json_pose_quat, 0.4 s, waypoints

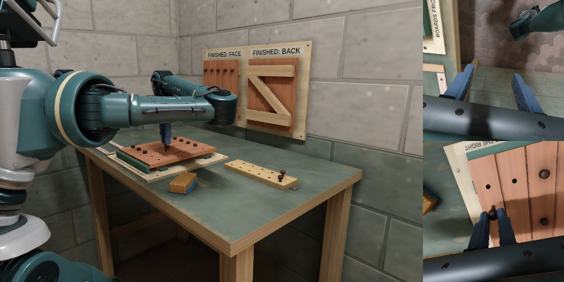R 375 -237 110, 0 0 -100, 50 87 0, 14. L 303 103 115, 1 0 -100, -80 61 0, 61. Base. Camera -481 -709 361, 91 32 -26, 33 -94 -1
{"right": {"position": [0.375, -0.237, 0.110], "rotation": [0.002, -0.258, -0.966, 0.001], "gripper": 0.014}, "left": {"position": [0.303, 0.103, 0.115], "rotation": [0.005, -0.444, 0.896, 0.000], "gripper": 0.061}, "base": [0.000, 0.000, 0.000]}

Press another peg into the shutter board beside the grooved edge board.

{"right": {"position": [0.377, -0.182, 0.110], "rotation": [0.002, -0.258, -0.966, -0.002], "gripper": 0.000}, "left": {"position": [0.303, 0.104, 0.115]}}
